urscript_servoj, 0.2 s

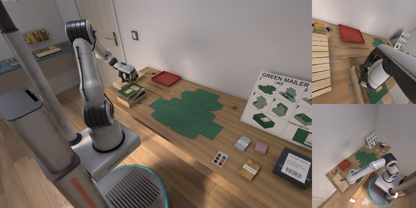R joints -51 21 105 -63 75 97, 500 326 106, 1 0 -100, 71 -70 0, 5, tips 25 47 155, 26 83 157, 9 64 90, -15 61 80, -31 59 73. Torso joints 477. Base. Camera -175 -634 749, 55 58 -60, 67 -74 -10
servoj([-0.8852, 0.3744, 1.8371, -1.1009, 1.3167, 1.6906])
rq_move(245)
set_thumb([0.025, 0.047, 0.155])
set_index([0.026, 0.083, 0.157])
set_middle([0.009, 0.064, 0.090])
set_ring([-0.015, 0.061, 0.080])
set_little([-0.031, 0.059, 0.073])
set_torso([0.477])
set_base([0.000, 0.000, 0.0000])

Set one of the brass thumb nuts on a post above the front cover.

servoj([-0.8813, 0.3757, 1.8443, -1.1009, 1.3049, 1.7002])
rq_move(255)
set_thumb([0.025, 0.052, 0.153])
set_index([0.026, 0.078, 0.154])
set_little([-0.030, 0.059, 0.073])
